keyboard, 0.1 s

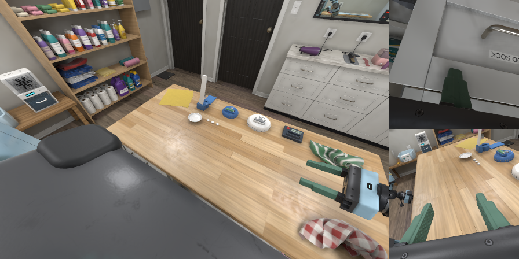R 331 376 180, -70 34 63, 68 2 74, 68. L -275 784 267, 41 63 66, -85 0 53, 0. Base. Head 32 47. Camera 1393, 0 73 68, 100 0 0

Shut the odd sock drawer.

L> d6 w9 i1
